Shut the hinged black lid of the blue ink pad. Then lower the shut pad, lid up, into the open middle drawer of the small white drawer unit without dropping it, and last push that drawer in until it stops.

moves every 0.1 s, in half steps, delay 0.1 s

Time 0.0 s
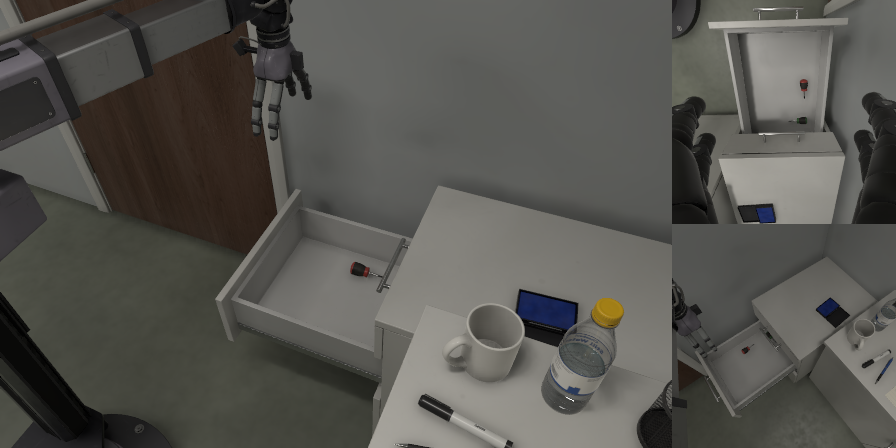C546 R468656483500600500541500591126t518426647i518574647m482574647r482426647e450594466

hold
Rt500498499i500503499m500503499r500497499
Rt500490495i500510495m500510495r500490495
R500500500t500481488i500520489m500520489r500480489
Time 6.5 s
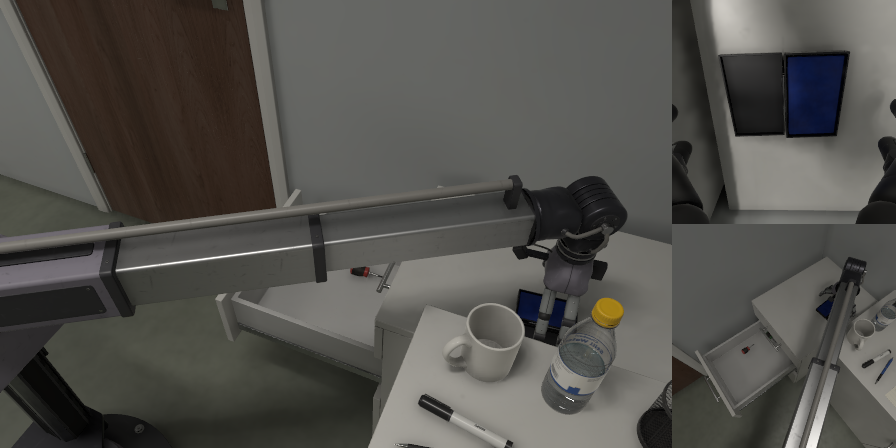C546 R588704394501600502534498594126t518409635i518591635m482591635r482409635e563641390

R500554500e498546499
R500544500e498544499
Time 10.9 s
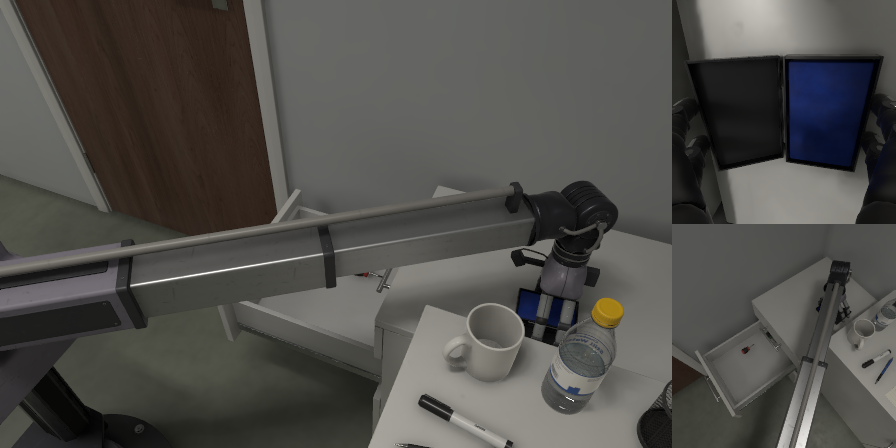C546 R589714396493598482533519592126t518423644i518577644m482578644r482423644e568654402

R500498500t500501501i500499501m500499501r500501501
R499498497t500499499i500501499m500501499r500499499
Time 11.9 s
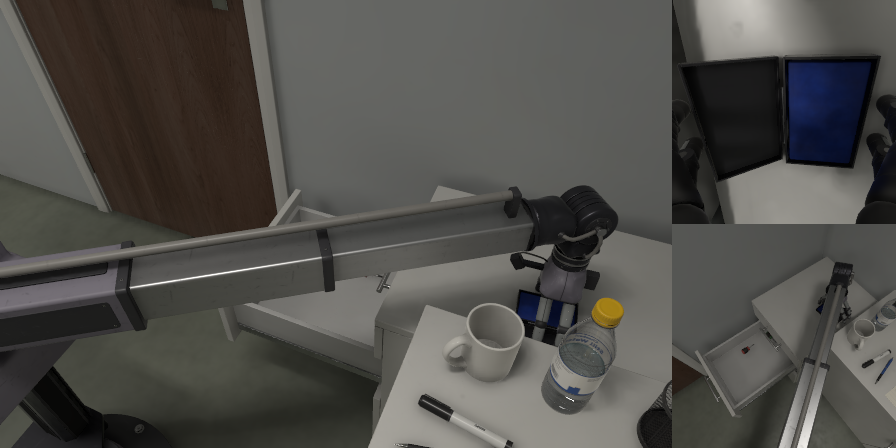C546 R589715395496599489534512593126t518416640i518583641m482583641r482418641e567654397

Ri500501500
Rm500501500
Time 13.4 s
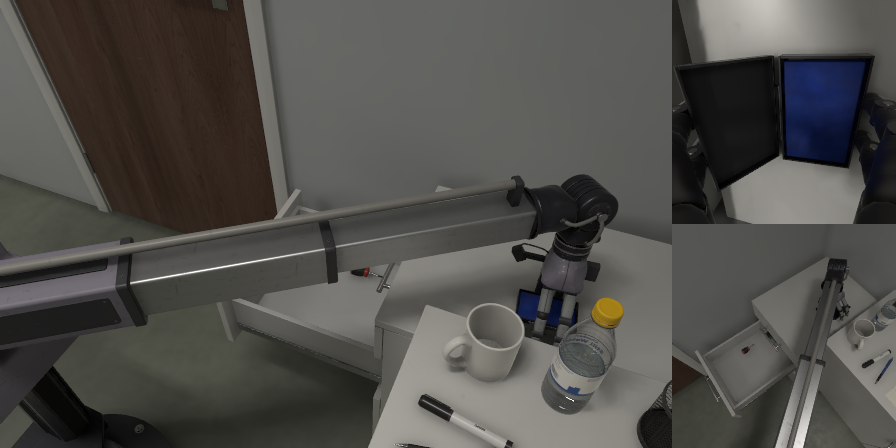C546 R590714397493597479533522592126t518427645i518572646m482572647r482427646e569654404

R508498518491500504500i500491503m500489503
R506498517494500503500t500506502i500493502m500491503
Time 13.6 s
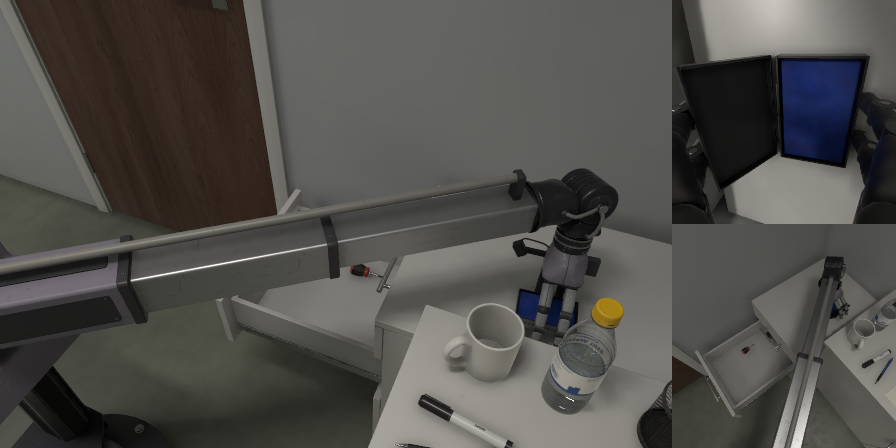C546 R590713398491596475533527591126t518427645i518569647m482569647r482427646e571654408

R506500515
R507502516
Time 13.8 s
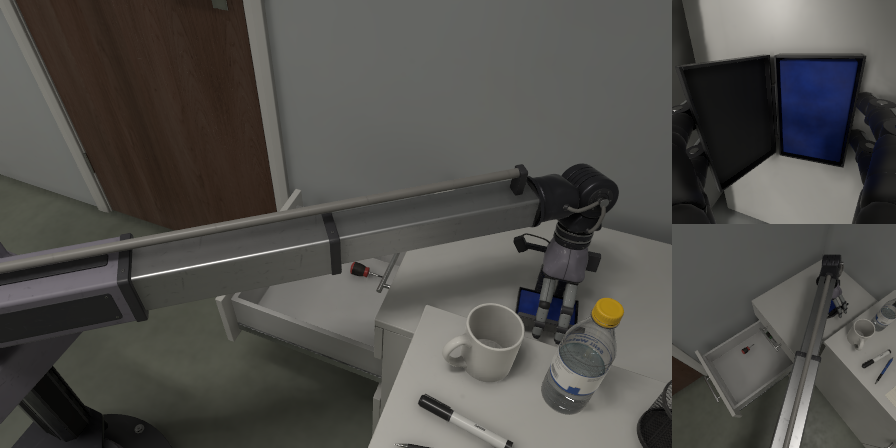C546 R590712400490596472532529590123t518428646i518567648m482567648r482429646e572654411

R505502512t500512504i500482503m500482502r500519503
R503500511t500509503i500487502m500487501r500512501
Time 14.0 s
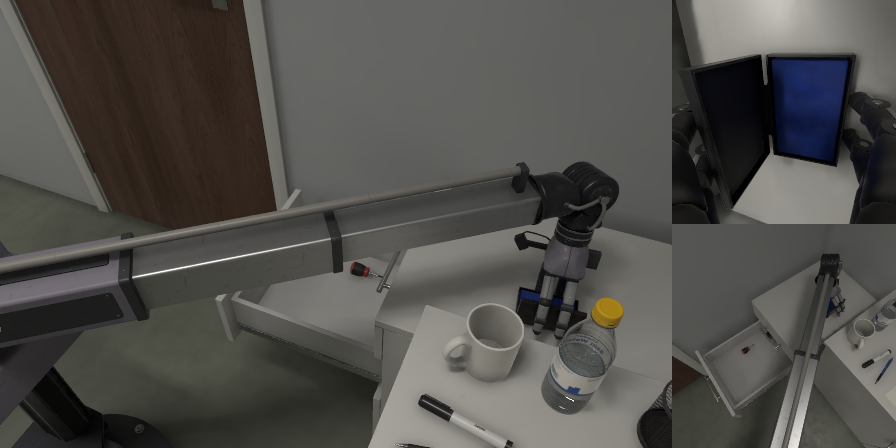C546 R591713401490596472532529590115t518433647i518563649m482562650r482439650e573654412

R503500511i500489501m500490500
R505502512i500498500m500497500r500502500
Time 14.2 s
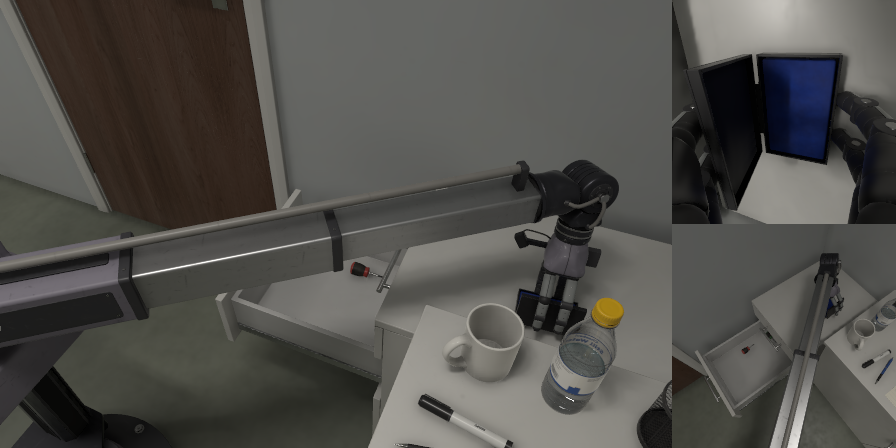C546 R592713402490596473532529590096t518440650i518552651m482552650r482449650e573654413

R504502509503500499500t500505499i500495499m500495499r500505499
R502502508505500498500t500508499i500492499m500492499r500508499
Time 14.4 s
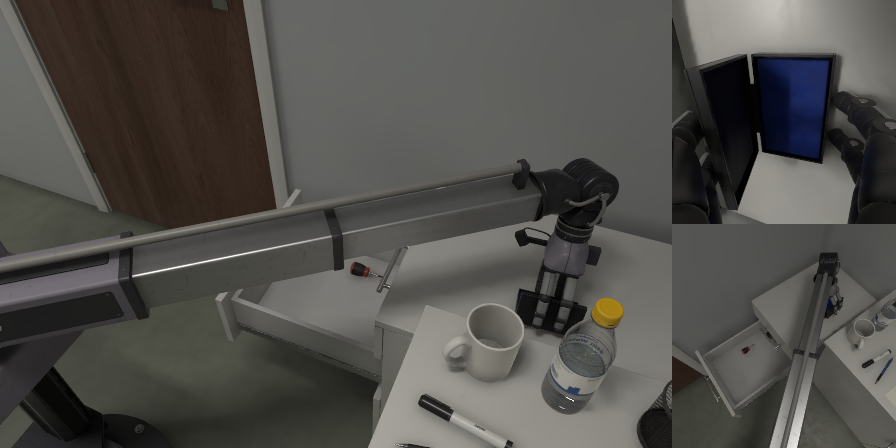C546 R592713403490596473533529590093t518441650i518551651m482550650r482449650e574654414

R502500505t500509498i500490498m500490498r500510498
R501500503t500510498i500489497m500489497r500511497
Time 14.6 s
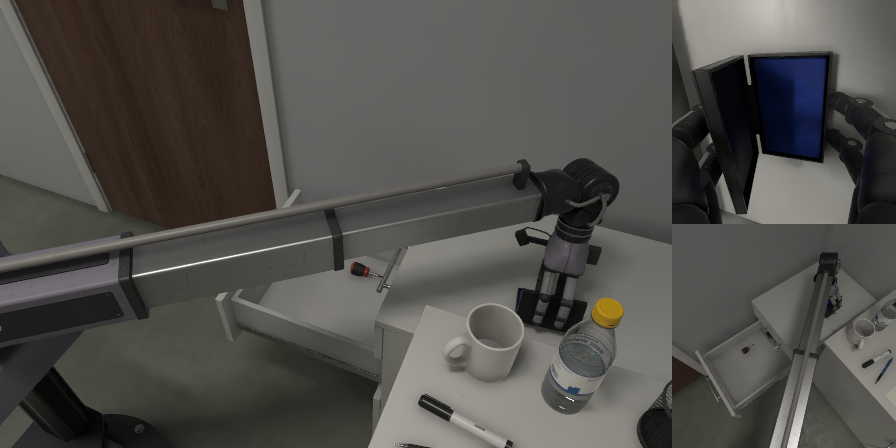C546 R592713404491596475533527591082t518447649i518545650m482546649r482454650e574654414

Rt500509498i500491497m500490497r500510497
Rt500508499i500492498m500491498r500509498
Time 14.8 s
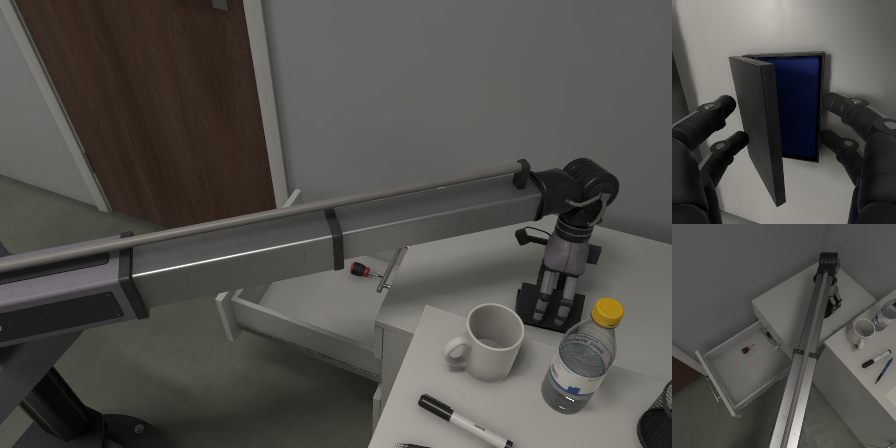C546 R592713404491596475533527591070t518453648i518539648m482540648r482460648e574654414

Rt500502499i500499499m500498499r500502499
R499500497t500493501i500508501m500507501r500492501
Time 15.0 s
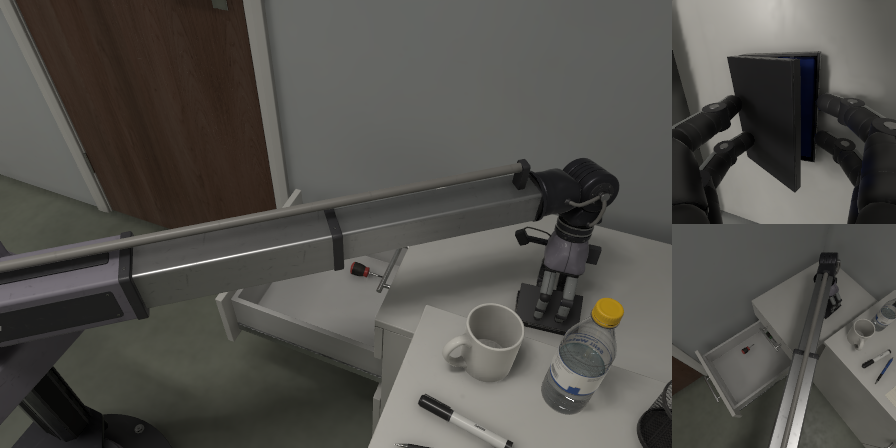C546 R592713404491596475533527591061t518458647i518535647m482535646r482465646e574654414

R498502495503500499500t500475500i500529501m500528501r500472501
R496504491509500496500t500463495i500543496m500543496r500457496
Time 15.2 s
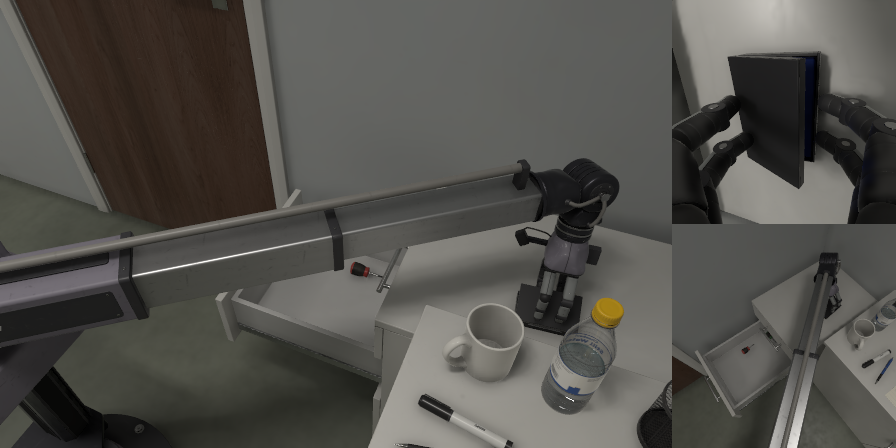C546 R592713404491596475533527591070t518453648i518540647m482539647r482460647e574654414

R495508488517500494500t500476497i500523498m500524498r500477498
R495508488521500491500t500507500i500493499m500494499r500507499
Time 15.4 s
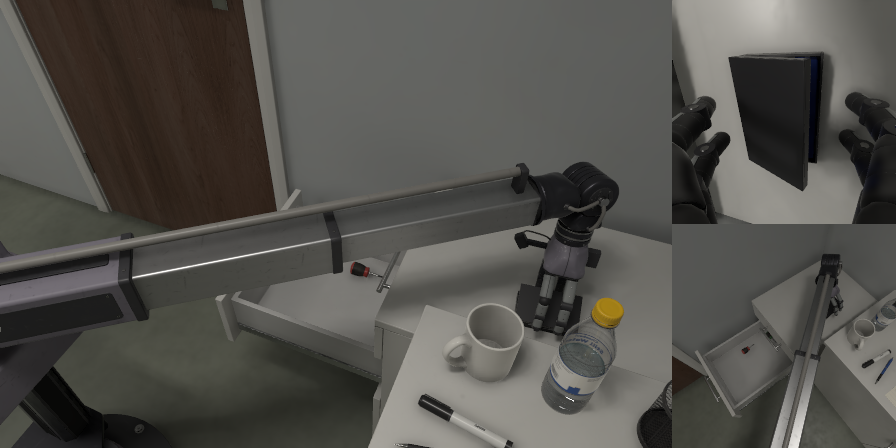C546 R592714403492597479533523592123t518428646i518567647m482567647r482433647e573654412

R497508489521500491500t500522502i500482501r500518501
R498504495515500494500
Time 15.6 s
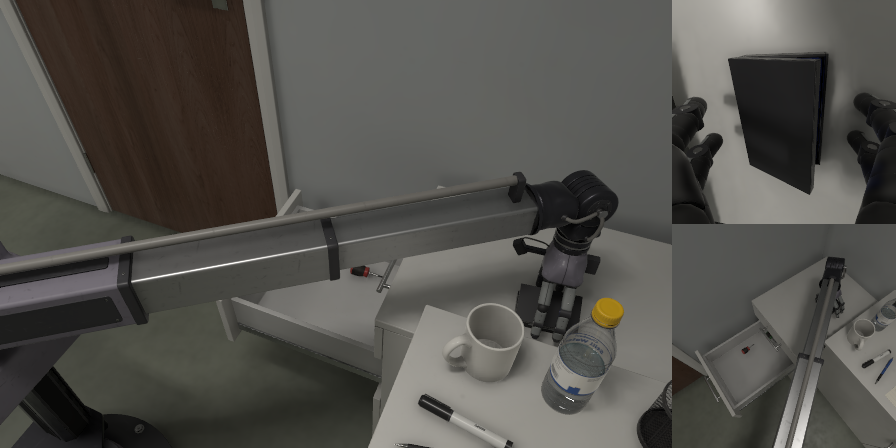C546 R592715402495599486534514593112t518434647i518562647m482562647r482438647e570654407

R499502497508500498500m500495500
hold
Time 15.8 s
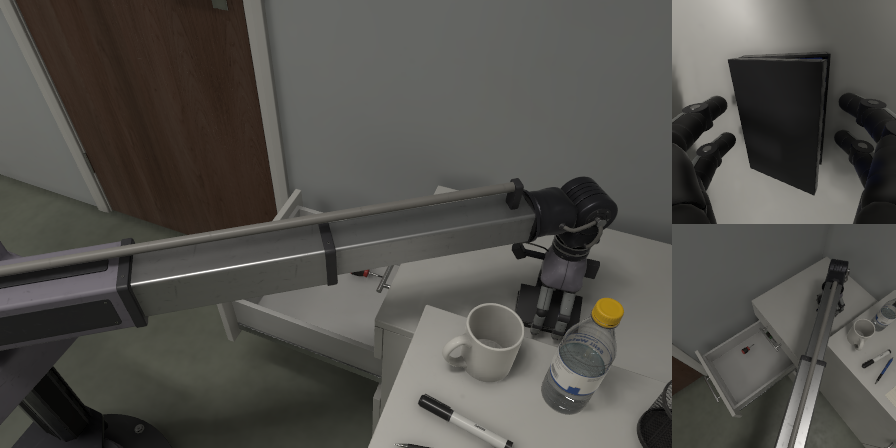C546 R591715402497600491534509594092t518446647i518554647m482554647r482446647e569654403

hold
hold
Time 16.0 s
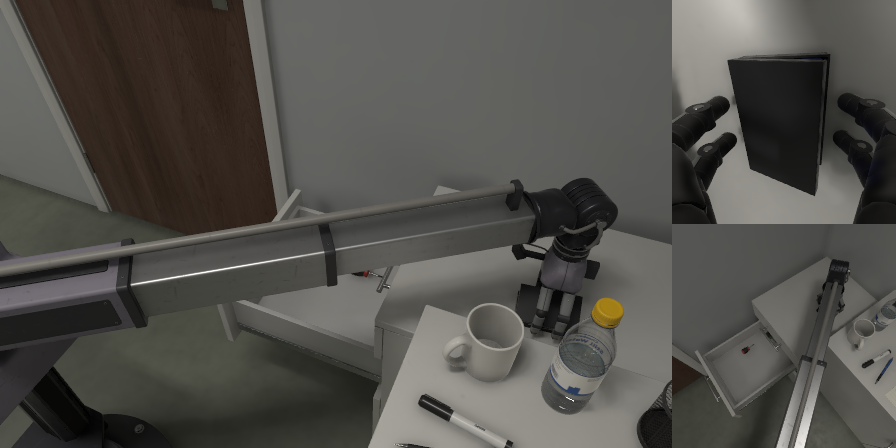C546 R591715402497600492534509594090t518447647i518553647m482554647r482447647e568654402

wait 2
R500502500
R500506500
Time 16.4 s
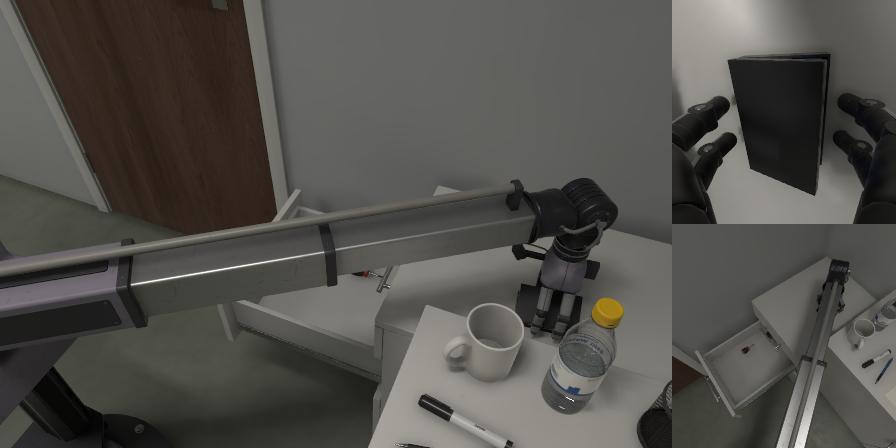C546 R591715402497600492534509594090t518447647i518553647m482554647r482447647e569654402

hold
hold
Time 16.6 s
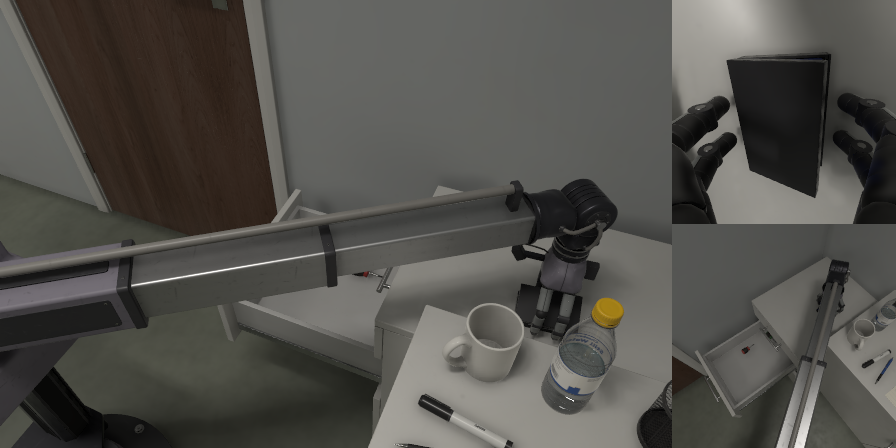C546 R591716402497600492534509594090t518447647i518553647m482554647r482447647e569655402

R500500500
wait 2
R500500500501496498500t500503500i500496500m500496500r500504500
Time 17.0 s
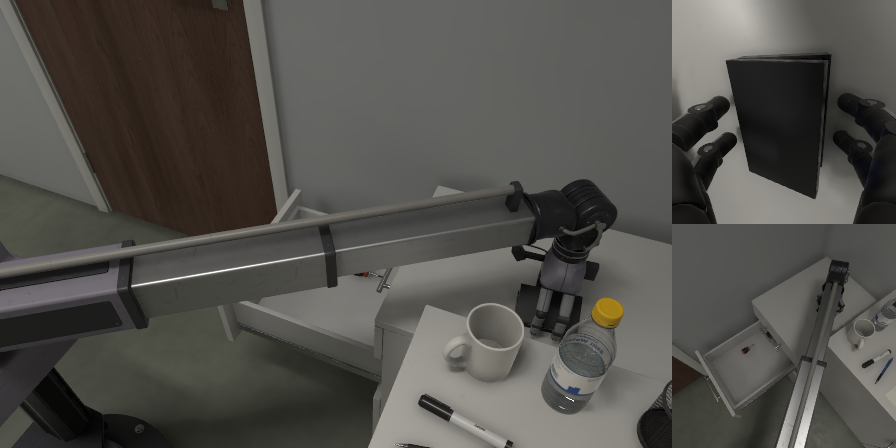C546 R591716402497600492534509594090t518447647i518553647m482554647r482447647e569655402

R499500502503494499500t500506500i500493500m500493500r500507500
R499500502t500510500i500489500m500489500r500512500
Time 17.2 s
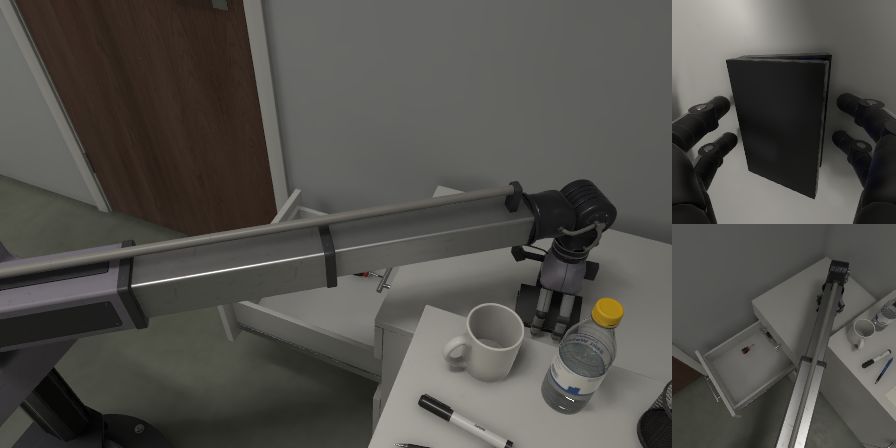C546 R591716402498600492532508594087t518448647i518551647m482552647r482449647e568655402

Rt500509500i500489500m500489500r500512500
Rt500507500i500490500m500490500r500510500
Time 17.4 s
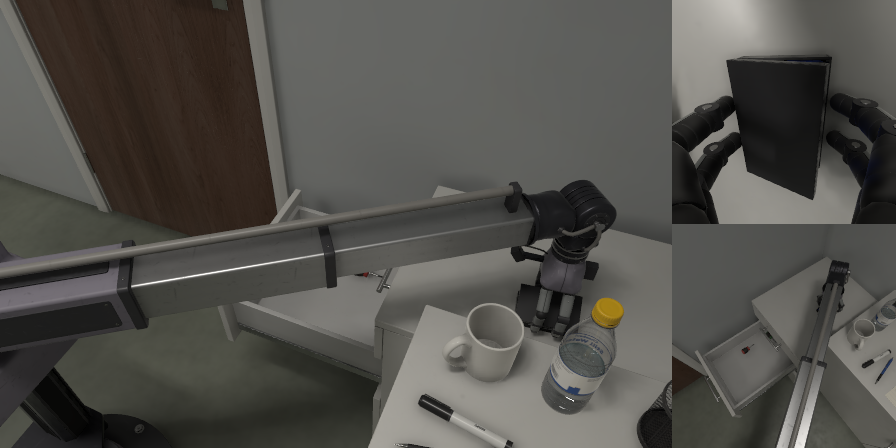C546 R591716402498600493531508595075t518455647i518545647m482545647r482455647e568655402

Rt500494500i500499500m500499500r500501500
Rt500498500i500493499m500493499r500508499
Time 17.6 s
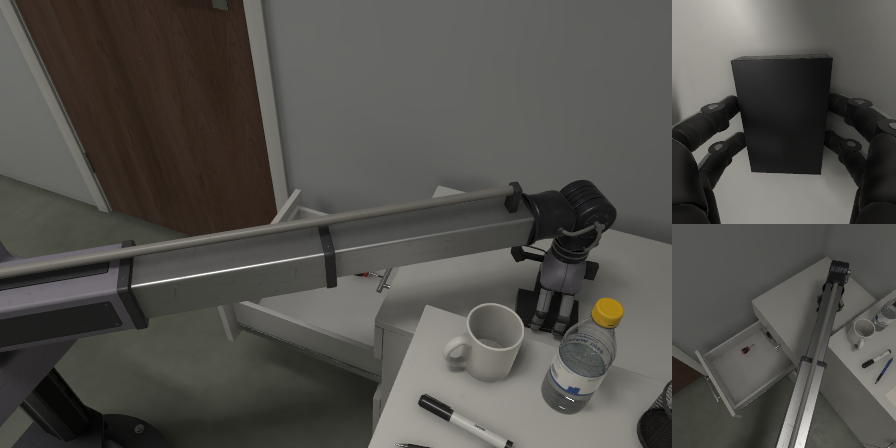C546 R591716402498600493531508595068t518457647i518542647m482542647r482458647e568655402

Rt500505500i500485498m500485498r500516498
Rt500512499i500480497m500480497r500521497
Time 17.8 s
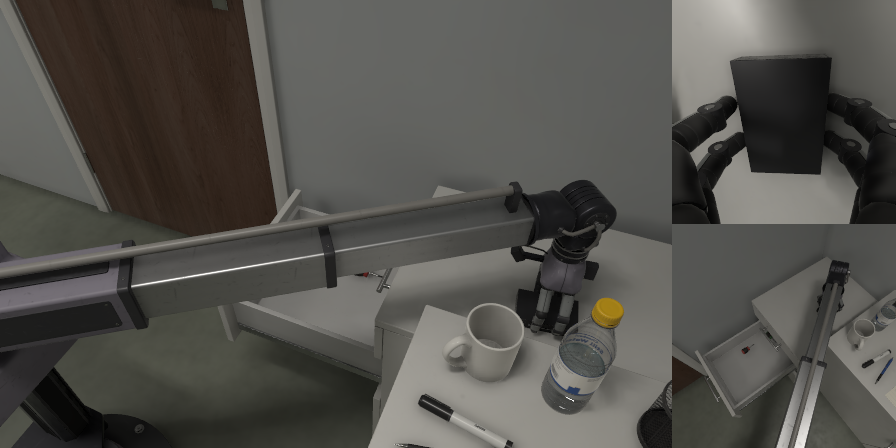C546 R591716402497600493531508595071t518454647i518541647m482541647r482458647e568655402

Ri500482497
Rr500521497
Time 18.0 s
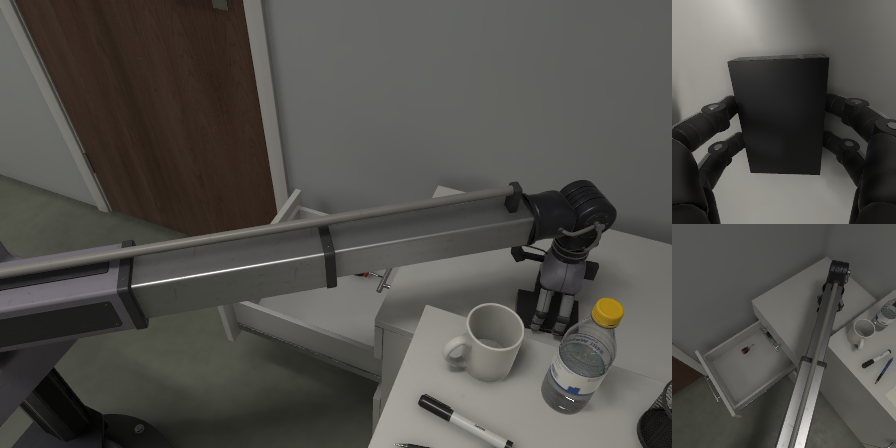C546 R591716402497600493531508595066t518457647i518539647m482540646r482458647e568655402

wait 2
R500496500
R500484500e501484503
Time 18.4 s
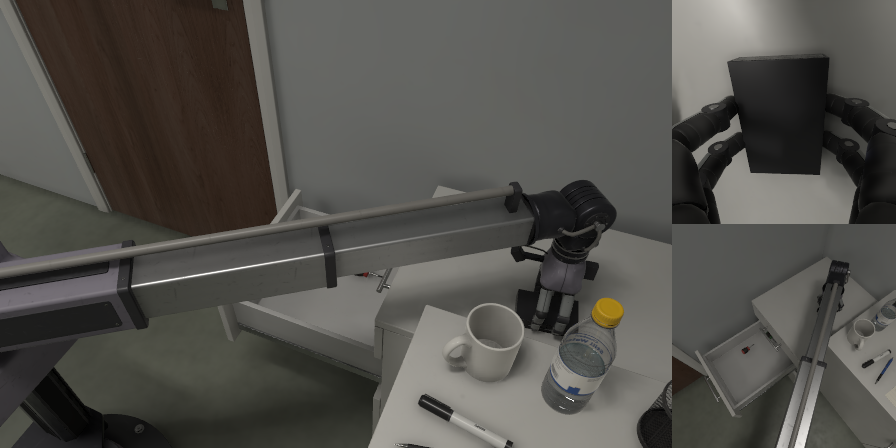C546 R591716402498600493531508595066t518457647i518539647m482540646r482458647e568655402

R500470500e501470503
R500466500e501468503
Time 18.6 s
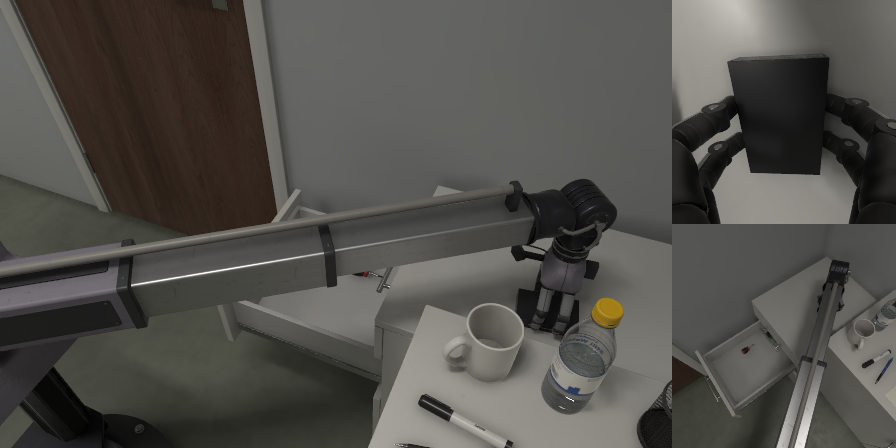C546 R591715402497600493531508595066t518457647i518539647m482540646r482458647e568654402

R500476500e501478503
hold
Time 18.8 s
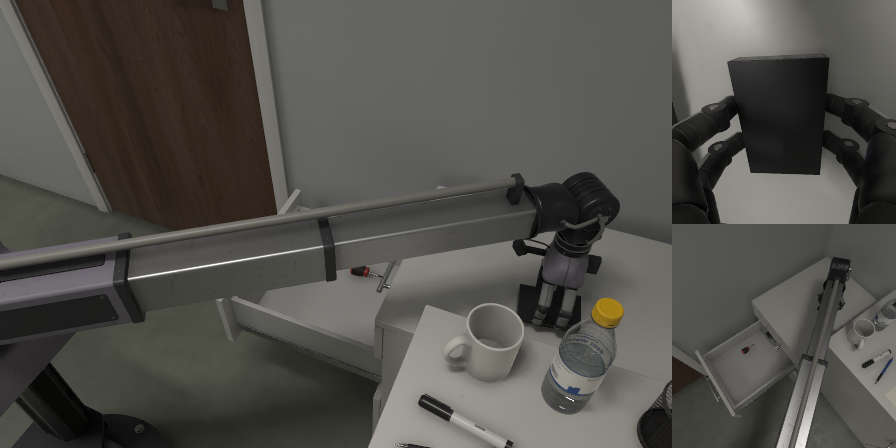C546 R591711402498600493531508595066t518457647i518539647m482540646r482458647e568650402

hold
R496502503500498500500
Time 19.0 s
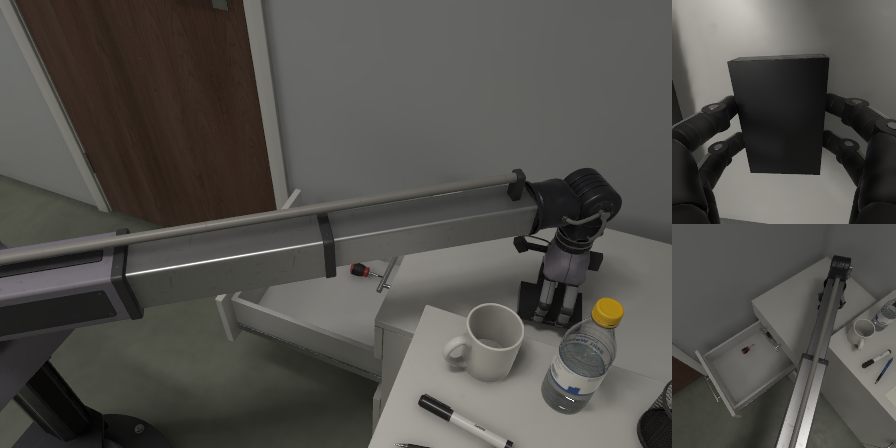C546 R591710402498600493531508595066t518457647i518539647m482540646r482458647e568649402

R480500512500492500500
R461500524500486500500
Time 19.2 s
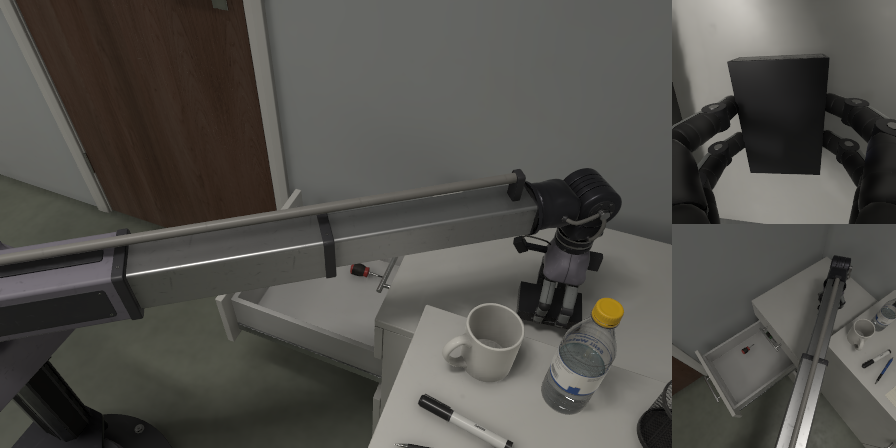C546 R591710402498600493531508595066t518457647i518539647m482540646r482458647e568649402

R438500536500478500500
R423500547500472500500
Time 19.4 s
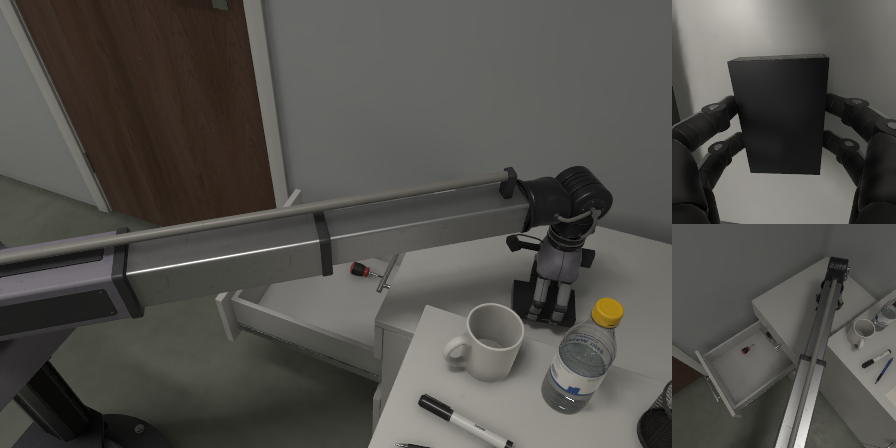C546 R587710405498600493526508596066t518457647i518539647m482540646r482458647e564649404

R409500557502468501500
R406500557502468501500
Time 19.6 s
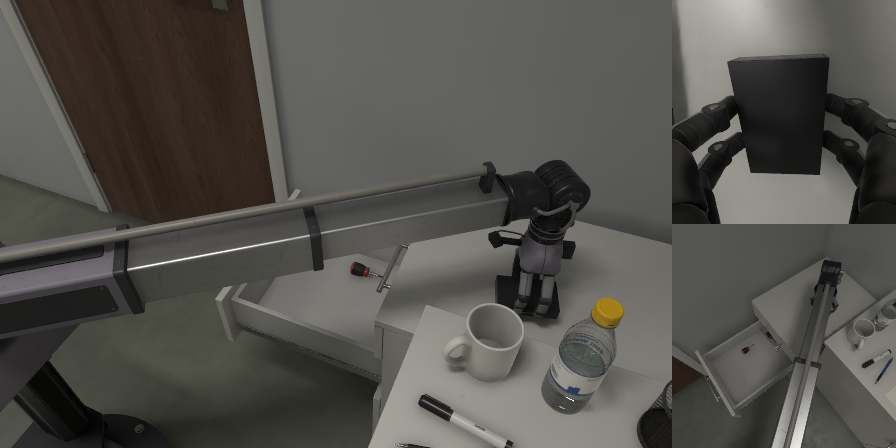C546 R580710409499600493517508598066t518457647i518539647m482540646r482458647e556649408

R402502560502466501500
R402500560502464501500
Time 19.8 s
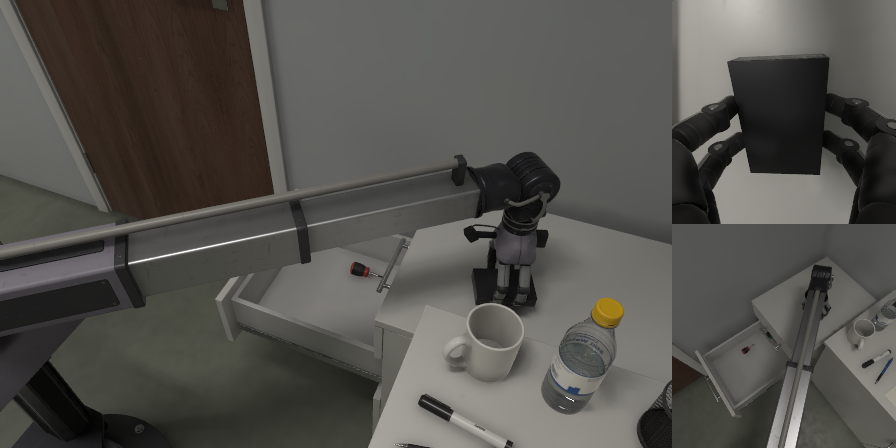C546 R570710415499600493505507600066t518457647i518539647m482540646r482458647e546649413

R402500560502464501500
R405500559500466500500
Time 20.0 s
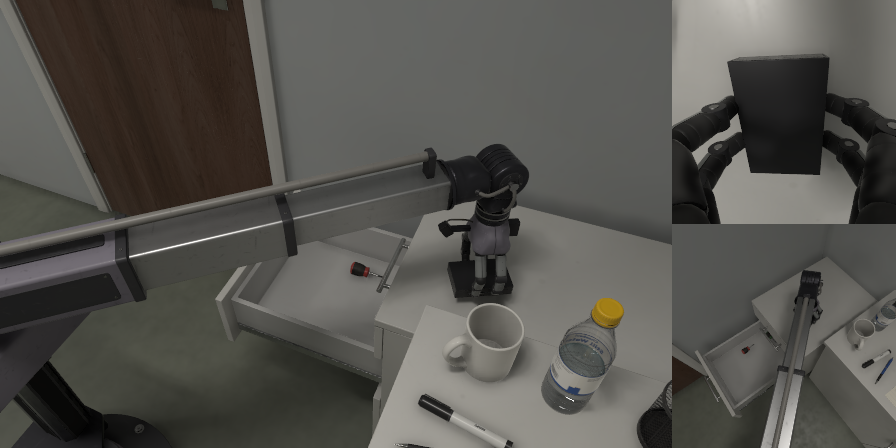C546 R560710421500600494492506599066t518457647i518539647m482540646r482458647e536649418

R403500558500466500500
R404500561502466501500
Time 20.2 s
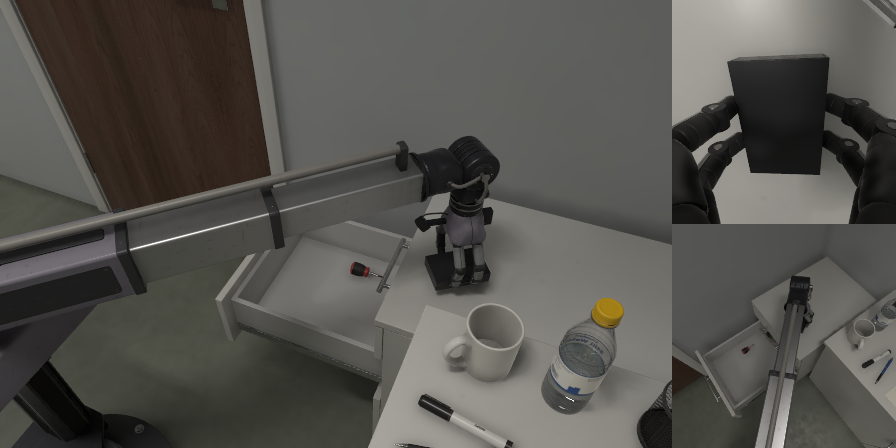C546 R550710427501600494480506598066t518457647i518539647m482540646r482458647e525649423

R402500560502464501500
R405500559500466500500
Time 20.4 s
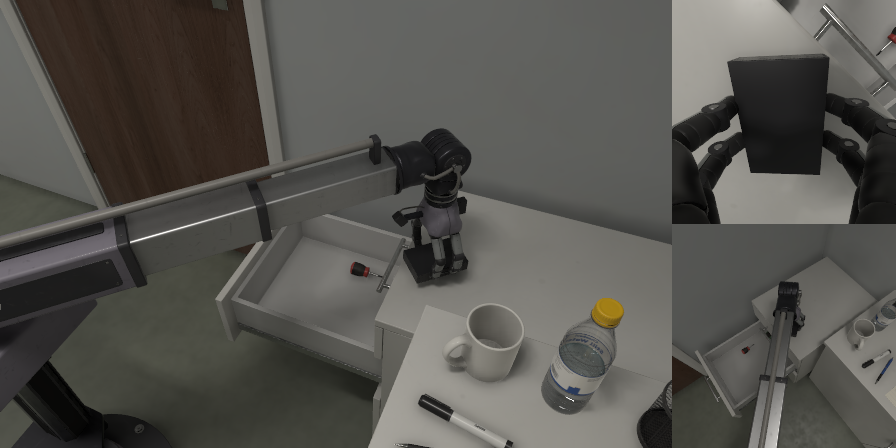C546 R539710434502600494468506594066t518457647i518539647m482540646r482458647e515649428

R402500560500466500500
R402500560500464500500
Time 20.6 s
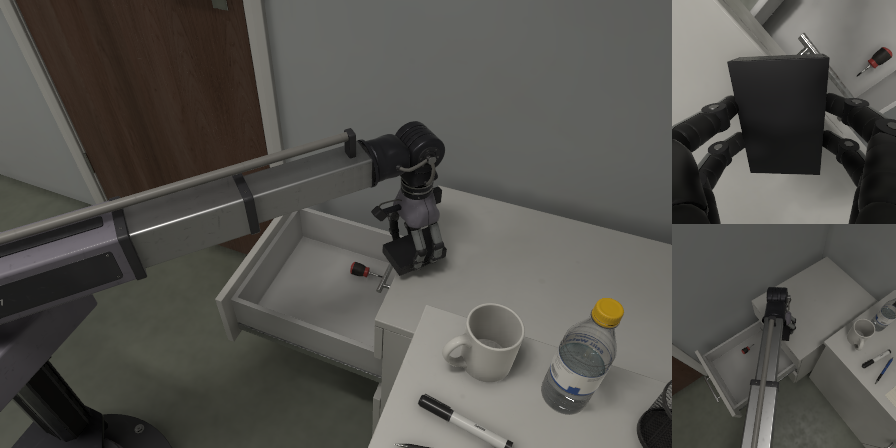C546 R530710440503600494456506590066t518457647i518539647m482540646r482458647e505649433

R401500559500464500500
R400500561500464500500
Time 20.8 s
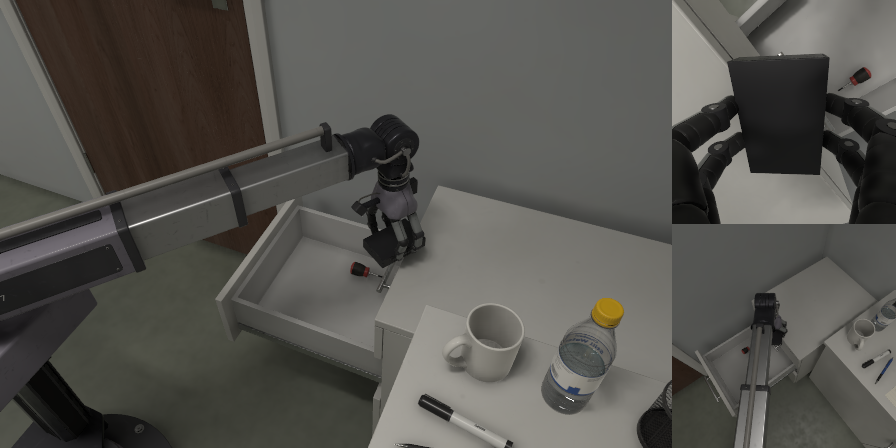C546 R520710446504600495445506583066t518457647i518539647m482540646r482458647e495649438

R403500558500466500500
R401500562500464500500
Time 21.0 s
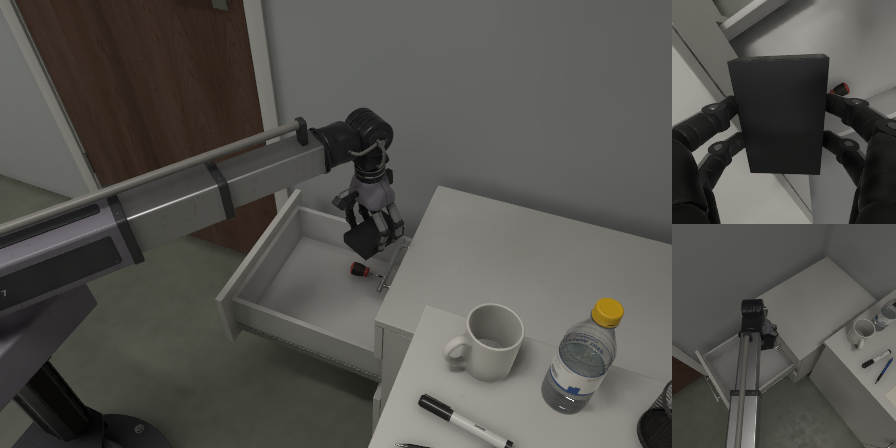C546 R509710452505600495435507576066t518457647i518539647m482540646r482458647e485649442

R405500559500466500500
R405500559500466500500
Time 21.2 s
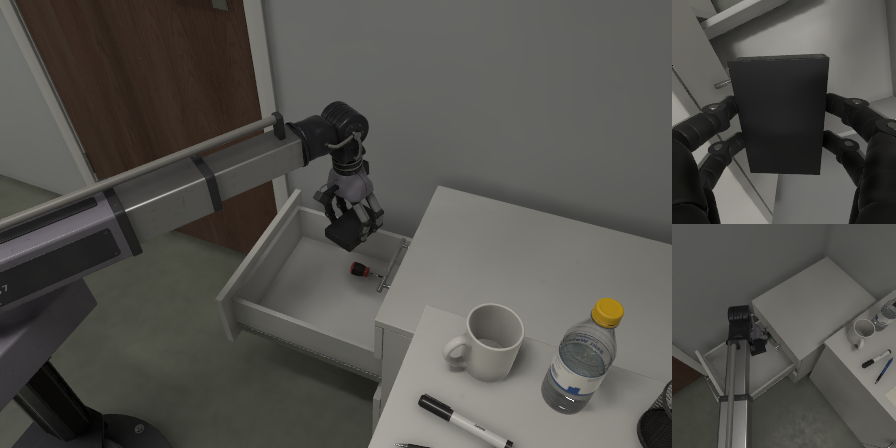C546 R499710458505600495426507567066t518457647i518539647m482540646r482458647e475649447

R411500553500468500500
R420500549500470500500
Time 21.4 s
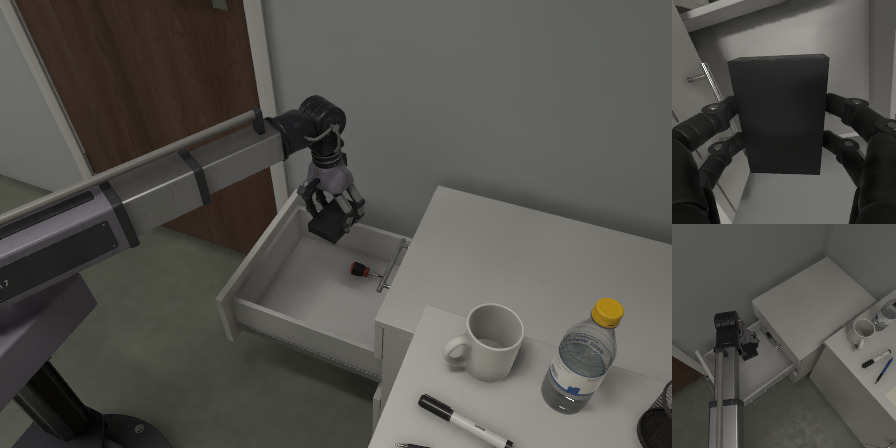C546 R489710464506600496418508557066t518457647i518539647m482540646r482458647e465649452

R436500540500476500500
R454500529500484500500
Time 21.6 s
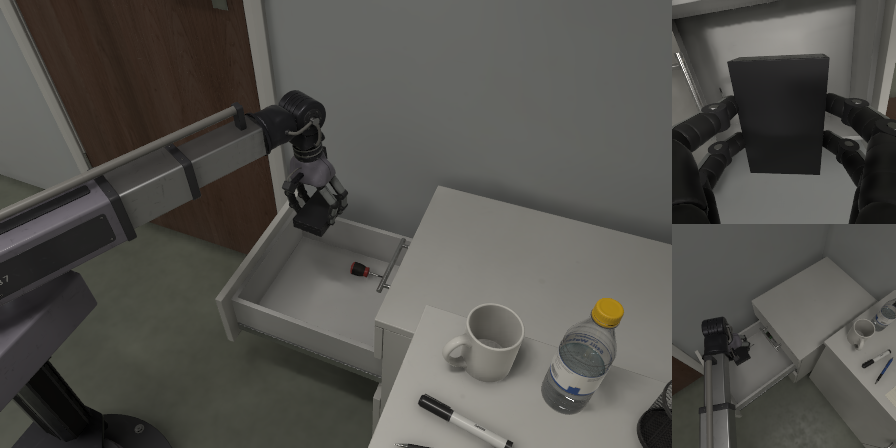C546 R480710469507600496412508548066t518457647i518539647m482540646r482458647e457649456

R472500517500492500500
R490500506500496500500
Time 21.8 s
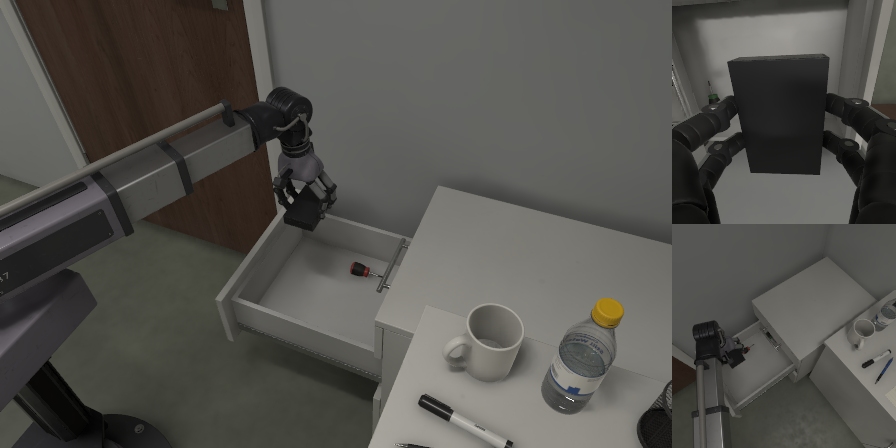C546 R475710473507600497410508542066t518457647i518539647m482540646r482458647e452649458

hold
hold
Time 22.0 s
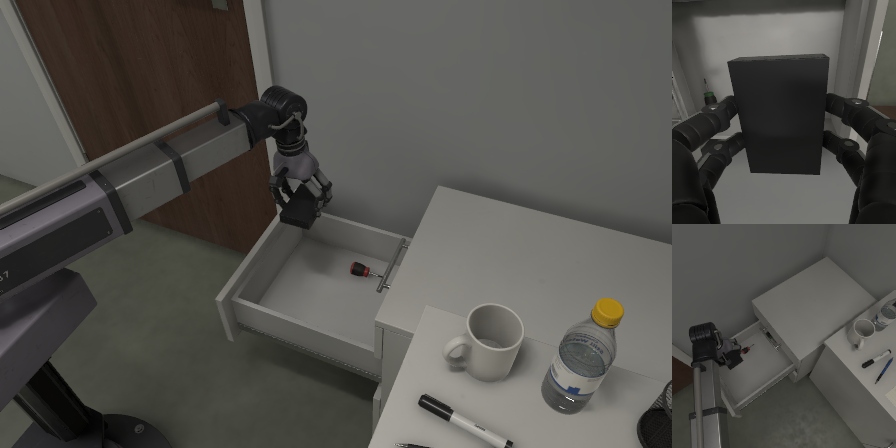C546 R474710473508600497409508541066t518457647i518539647m482540646r482458647e450649459

hold
R500504500
R500512500e500512500
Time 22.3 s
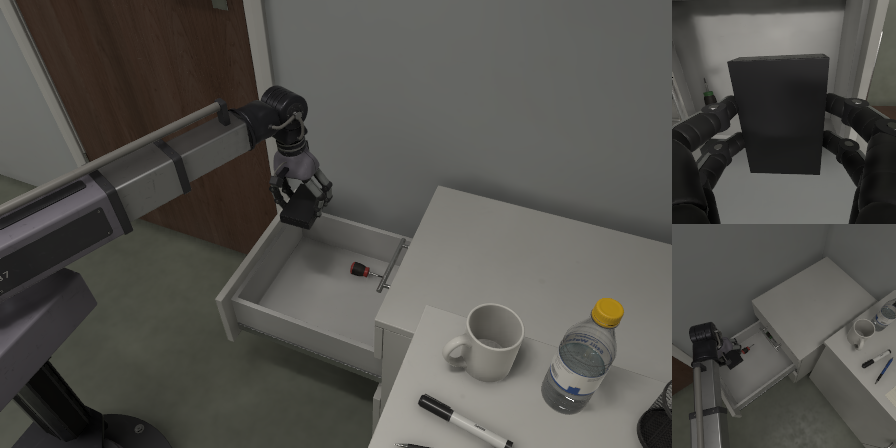C546 R474710473508600497409508540066t518457647i518539647m482540646r482458647e451649459

R500522500e500522500
R500530500e500530500
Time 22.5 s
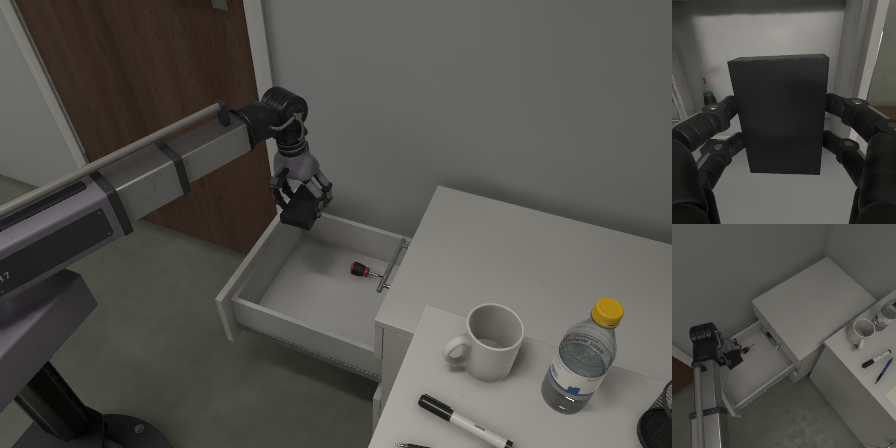C546 R474711473507600497409508541066t518457647i518539647m482540646r482458647e451650459

R500536500e500538500
R500544500e500540500
